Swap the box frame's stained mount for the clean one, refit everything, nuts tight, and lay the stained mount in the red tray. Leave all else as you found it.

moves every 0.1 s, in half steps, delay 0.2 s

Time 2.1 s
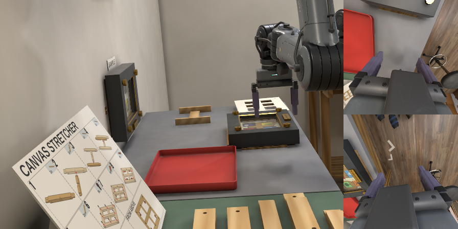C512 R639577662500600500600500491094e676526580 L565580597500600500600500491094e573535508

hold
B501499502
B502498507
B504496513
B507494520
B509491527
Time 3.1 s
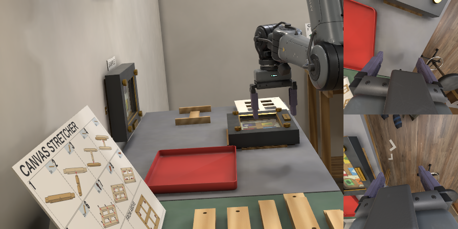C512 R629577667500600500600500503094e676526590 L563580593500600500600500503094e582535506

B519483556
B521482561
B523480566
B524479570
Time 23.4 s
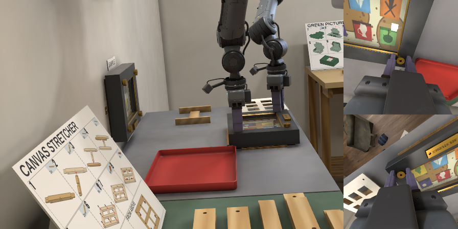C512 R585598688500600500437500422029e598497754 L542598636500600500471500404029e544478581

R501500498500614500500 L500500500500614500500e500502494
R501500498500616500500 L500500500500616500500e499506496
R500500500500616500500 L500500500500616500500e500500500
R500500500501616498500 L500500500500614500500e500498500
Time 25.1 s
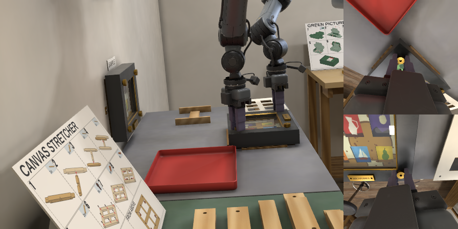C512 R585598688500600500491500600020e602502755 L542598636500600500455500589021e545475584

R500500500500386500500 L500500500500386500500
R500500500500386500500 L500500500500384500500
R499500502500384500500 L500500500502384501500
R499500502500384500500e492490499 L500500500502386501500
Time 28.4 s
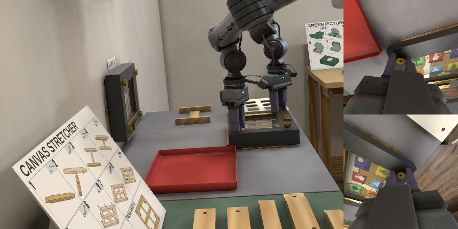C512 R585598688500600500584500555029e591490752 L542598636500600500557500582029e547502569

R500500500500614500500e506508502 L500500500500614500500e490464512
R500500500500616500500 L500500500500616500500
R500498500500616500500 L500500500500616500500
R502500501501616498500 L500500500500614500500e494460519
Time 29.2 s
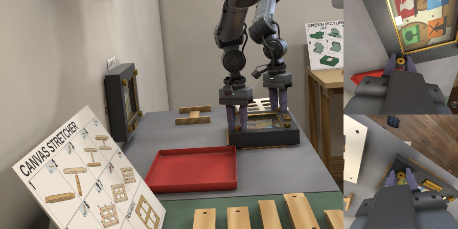C512 R585598688500600500541500409029e596495754 L542598636500600500572500431029e544486576

R500500500500616500500 L498500499500614500500e500478513
R500500500500616500500 L500500500500614500500
R502500501501614498500 L502500501500614500500
R500500500500614500500e504506499 L500498500500616500500e502480513
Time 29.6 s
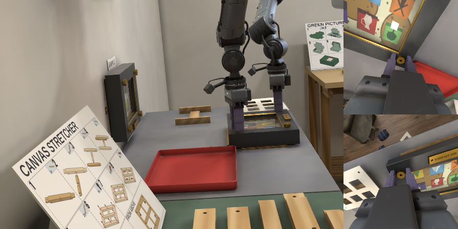C512 R585598688500600500455500410029e598497754 L542598636500600500493500400029e544480580

R498500499500616500500 L500500500500616500500e501496498
R500500500500616500500 L500500500500614500500e499504496
R502500501500614500500 L500500500500614500500e501496498
R500500500500614500500 L500500500500616500500e500498500
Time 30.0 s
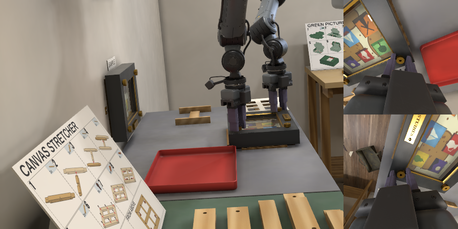C512 R585598688500600500401500487029e599498755 L542598636500600500413500451029e544478581

R500500500501616498500 L500500500500616500500e499502502
R498500499500616500500 L500500500500614500500e499504496
R501502498500614500500 L500500500500614500500e499500502
R500500500500616500500 L500500500500616500500e501488509
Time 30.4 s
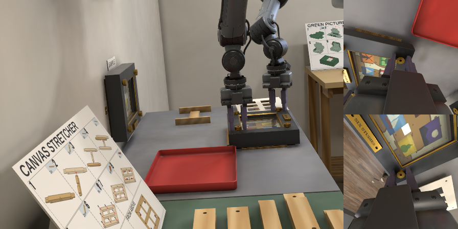C512 R585598688500600500420500560029e600500755 L542598636500600500403500525029e544478581

R500500500500608500471 L500500500500608500471
R500500500500566500500 L500500500500566500500
R502500501500522500500 L500500500500524500500
R500500500500504500500
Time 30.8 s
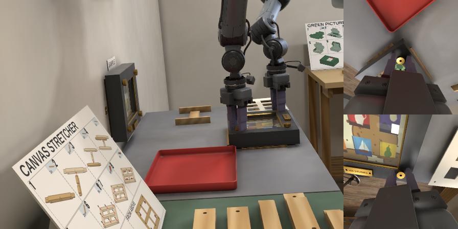C512 R585598688500600500487500599029e602501755 L542598636500600500451500587029e545475584

hold
hold
hold
hold
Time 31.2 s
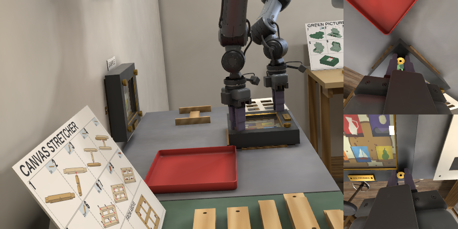C512 R585598688500600500492500600020e602501755 L542598636500600500455500589021e545474584

R500500500500450500500 L500500500500450500500e494536473
R500500500500402500500 L500498500500402500500
R500500500500386500500 L500498500500386500500
R500500500500386500500e488490498 L499498502500384500500
R500500500500384500500 L499498502500384500500
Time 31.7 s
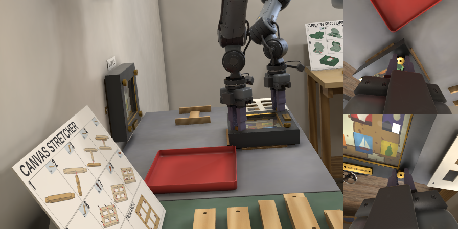C512 R585598688500600500447500585020e601501755 L542598636499600500420500559021e544482578

R500500500500384500500 L499498502502384501500
R500500500500386500500 L499498502502386501500
R500500500500384500500e490488499 L499498502502384501500
R500500500500384500500 L497498501502384501500
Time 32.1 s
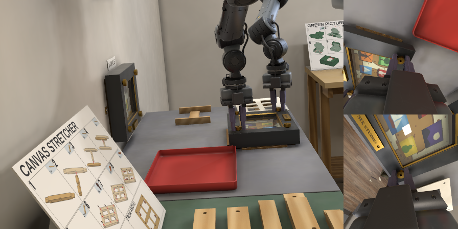C512 R585598688500600500401500514020e599499755 L542598636500600499403499476021e544491573

R500500500500384500500 L497498501502386501500e506528489
R500500500500384500500 L497498501502386501500
R500500500500384500500 L497498501502384501500
R500500500498384499500e492488499 L498498499502384501500e505520491
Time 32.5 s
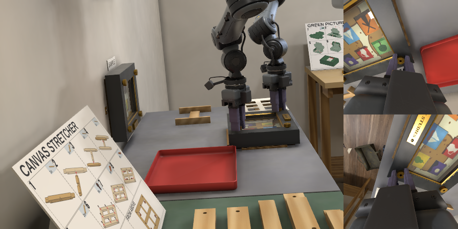C512 R585598688500600500426500433020e597497754 L542598636500600500456500410021e546498570

R500500500498386499500 L498498499500384500500e499496497
R500500500500386500500 L498498499500384500500e500500500
R500500500500384500500 L498498499500386500500e501500498
R500500500500384500500 L498498499500384500500e499496496
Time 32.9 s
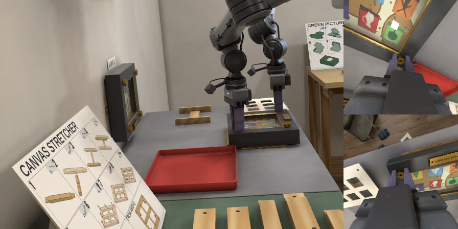C512 R585598688501600500504500400020e595495754 L542598636500600500541500409021e546501569

R500500500498384499500 L498498499500384500500e501502498
R500500500498384499500 L500498500500384500500e499498497
R500500500500386500500 L500498500500386500500e498496499
R500498500500386500500 L500498500500386500500e498494499
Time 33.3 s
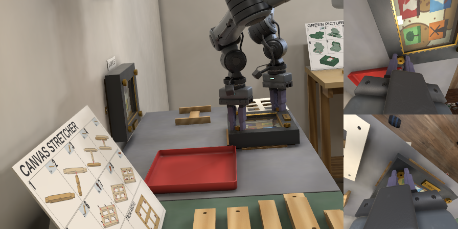C512 R585598688500600500585500448020e593493753 L542598636500600500599500484021e546501569

R499498502498384499500 L500498500500384500500e500498500
R499498502498384499500 L500498500500384500500e501504496
R499498502500392500510 L500498500500392500510
R500498500500432500509 L500498500500434500508
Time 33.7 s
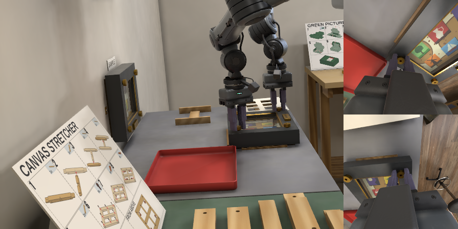C512 R585598688500600500598500522020e592490753 L542598636500600500582500557021e546501569

L500498500500476500500
hold
hold
hold
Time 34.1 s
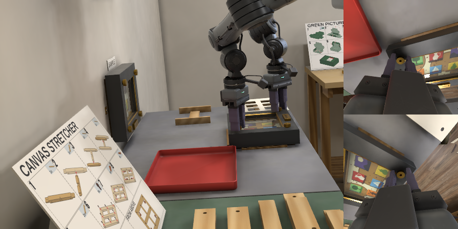C512 R585597688501600500581500559030e591490752 L542597636500600500552500585029e547503568

hold
hold
R500502500500548500500 L500500500500550500500e494482505
R500502500500596500500 L500500500500598500500
R499500502502614501500 L498500499500614500500
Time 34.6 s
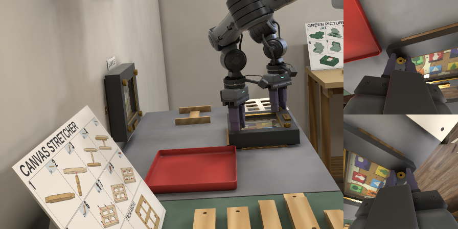C512 R585598688501600500589500546029e591490752 L542598636500600500565500576029e547502569

R499500502502616501500 L500500500500614500500e491462510
R500500500500616500500 L500500500500616500500
R500500500500616500500e507506504 L499498502500616500500
R500500500500614500500 L500500500500614500500
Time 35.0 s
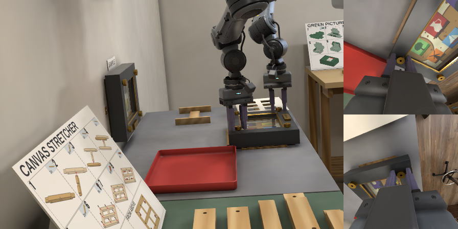C512 R585598688500600500592500462029e594493753 L542598636500600500600500499029e545494571

R501500498500614500500 L501500498500614500500e495458517
R500500500500616500500 L503500499500616500500
R500500500500616500500 L500498500500616500500
R500500500500614500500e506504502 L499500502500614500500
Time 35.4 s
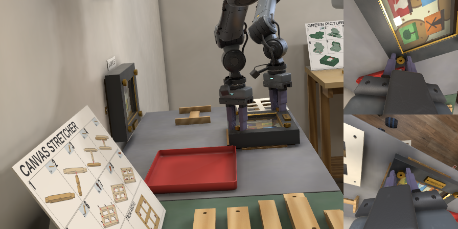C512 R585598688500600500530500405029e596495754 L542598636500600500564500423029e544486576

R500500500500614500500 L500500500500614500500
R499500502500616500500 L500500500500616500500
R500500500501616498500 L500500500500616500500e503480511
R500500500501616498500 L500500500500614500500e501492503
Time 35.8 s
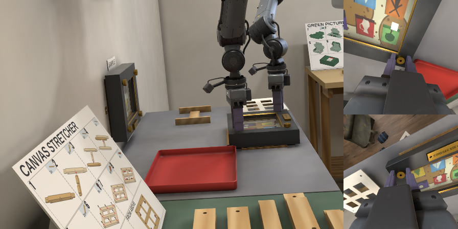C512 R585598688500600499446500416029e598497755 L542598636500600500481500402029e544478581

R499500497500614500500 L498500499500614500500e499504496
R503502499500614500500 L500500500500614500500e499506497
R500500500500616500500 L502500501500614500500e501496498
R500500500501616498500 L500500500500616500500e500498500
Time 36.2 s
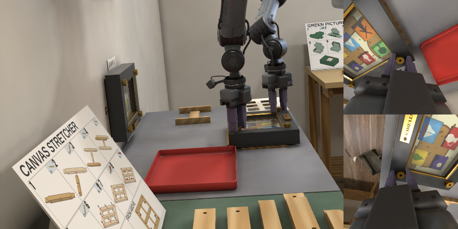C512 R585598688500600499401500487029e599498755 L542598636500600500413500451029e544478581

R500500500501614498500e501504498 L500500500500616500500e500500500
R500500500502614501500 L500498500500616500500e499504496
R500500500502616501500 L500500500500616500500e500500500
R500500500500616500500 L500502500500614500500e501490509
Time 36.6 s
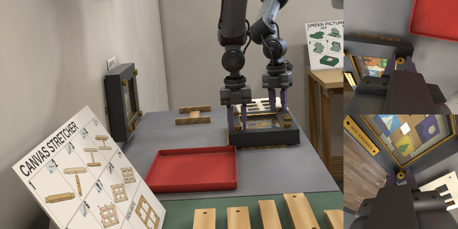C512 R585598688500600500434500576029e600500755 L542597636500600500411500546029e544478581

R500500500500608500471 L500500500500606500471
R500500500500566500500 L500498500500568500500
R500500500500522500500
R500500500500504500500
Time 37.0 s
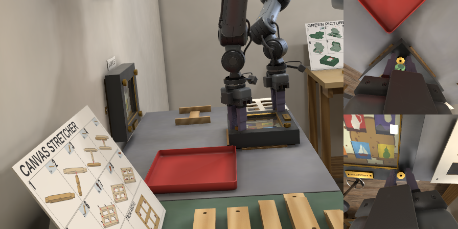C512 R585598688500600500490500599029e601502755 L542597636500600500454500589029e545474584

hold
hold
hold
hold
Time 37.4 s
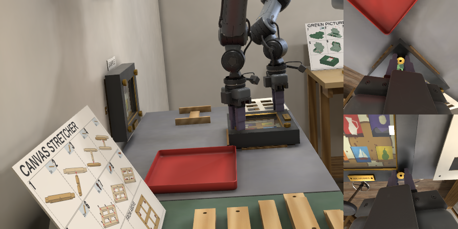C512 R585598688500600500492500600020e601502755 L542597636500600500454500589021e545474584

R500500500500452500500 L500500500500452500500e494536473
R500500500500402500500 L500500500500404500500
R500500500500386500500 L500500500500386500500
R500500500500386500500e491488501 L499500502500384500500
R500500500500384500500 L499500502500384500500
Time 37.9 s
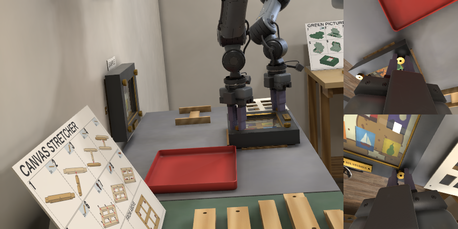C512 R585598688500600500430500572020e601501755 L542597636500600500408500540021e544482578

R500500500500384500500 L499500502502384501500
R500500500500384500500 L499500502502384501500
R500500500500384500500e492490499 L499500502502386501500
R500500500498386499500 L497500501502386501500e505528485
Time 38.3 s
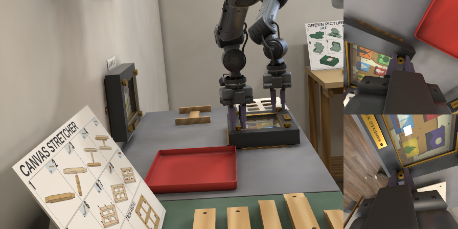C512 R585598688500600500400500492020e599499754 L542597636500600499411500455021e544491573

R500500500500386500500 L497500501502384501500
R500500500500384500500 L497500501502384501500
R500500500500384500500 L497500501500384500500
R500500500500384500500e490488499 L497500501500386500500e504520493
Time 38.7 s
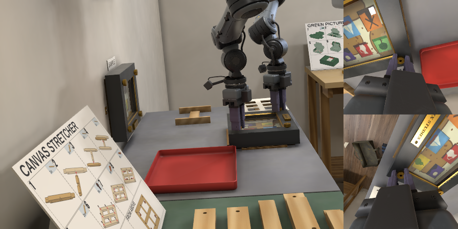C512 R585598688500600500442500419020e598497754 L542597636500600500477500403021e546498570

R500500500500384500500 L497500501502386501500e499498497
R500500500500384500500 L498500499500384500500e499496497
R500500500500384500500 L498500499500384500500e500500500
R500500500500384500500 L498500499499384502500e501500498
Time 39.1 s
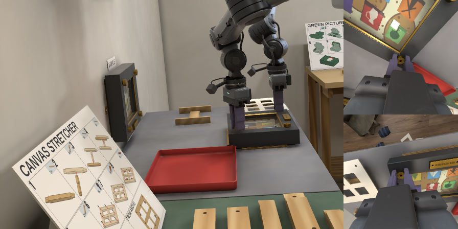C512 R585598688500600500515500401020e595495754 L542597636500600500551500414021e546500569

R500500500500386500500 L498500499499386502500e501500498
R500498500500386500500 L498500499500386500500e499496497
R500498500500384500500 L498500499502384501500e498496499
R500498500500384500500 L498500499499384502500e500500500
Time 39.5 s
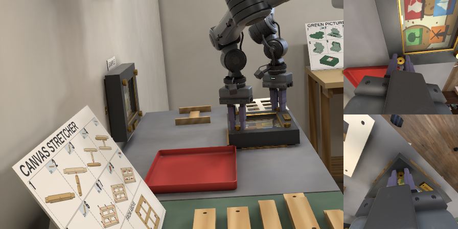C512 R585598688500600500585500448020e594493753 L542597636500600500599500484021e546500569

R500498500500384500500 L498500499500384500500e499500502
R500498500500384500500 L498500499500384500500e501502498
R500498500500392500510 L500498500499392502510
R500498500500434500509 L500500500500434500508
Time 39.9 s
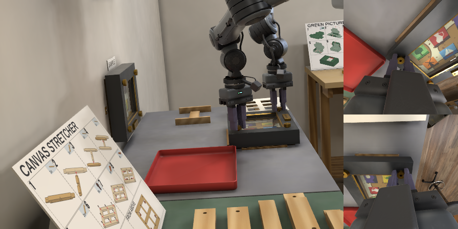C512 R585598688500600500591500542020e592491752 L542597636500600500568500573021e546500569

R500498500500478500500 L500500500500478500500
hold
R500500500500500500500
hold
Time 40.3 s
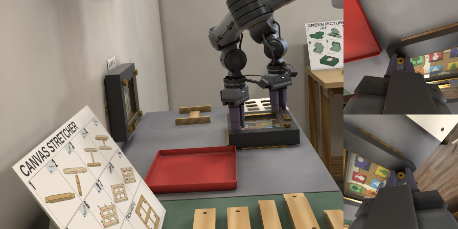C512 R585597688500600500581500559029e591490752 L542597636500600500553500585029e547503568

hold
hold
R498500499500548500500 L500500500500548500500
R498500499500598500500 L500500500500596500500e489468507
R500500500500614500500 L500498500500614500500
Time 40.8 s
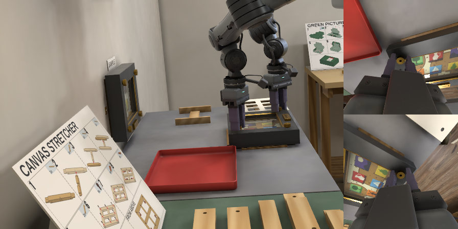C512 R585598688500600500589500546029e591490752 L542597636500600500565500576029e547502569

R502498501500614500500e508506502 L500498500500616500500
R500498500500616500500 L500500500500616500500
R499500502500616500500 L500500500500616500500
R501502503500616500500 L500500500500614500500e493460521
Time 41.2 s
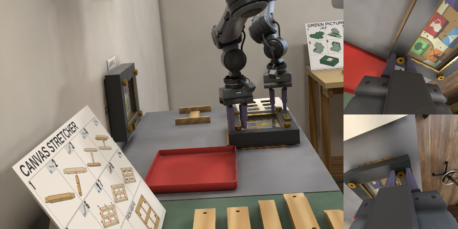C512 R585597688500600500593500462029e593492753 L542597636500600500600500499029e545494571

R500500500500616500500 L500500500500614500500
R498498499500614500500e506506502 L500500500500616500500
R500500500501614498500 L500500500500616500500
R500500500500616500500 L500500500500616500500
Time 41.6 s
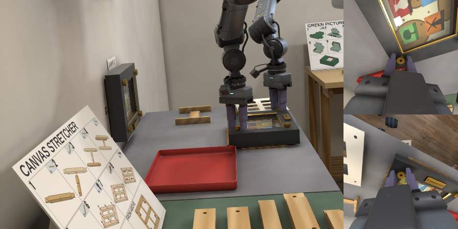C512 R585597688500600500531500405029e596495754 L542597636500600500564500423029e544486575

R500500500500616500500 L500500500500614500500e502460528
R502500501500616500500e503504499 L502498501500614500500e504466527
R500500500500616500500 L500498500500616500500e501486511
R499500497500614500500 L500500500500616500500e501496504
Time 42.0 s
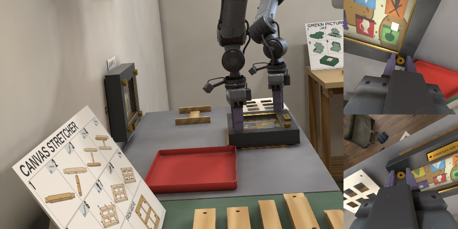C512 R585597688500600500446500416029e597496755 L542597636500600500482500402029e544478581

R500500500501614498500 L501500498500614500500e500498500
R500500500501616498500 L500500500500614500500e500502500
R500500500500616500500 L500502500500616500500e501500498
R502500501500614500500 L500500500500616500500e501498498
